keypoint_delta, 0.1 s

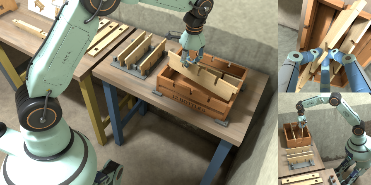R 185 645 706, 1 100 -4, 69 2 72, 2, tips 0 -13 146, 5 5 146, -5 5 145. Base. Camera 822, -2 76 65, 100 3 0

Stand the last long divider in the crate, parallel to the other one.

R500523500479500478520501521t500527482i470481471m530481472
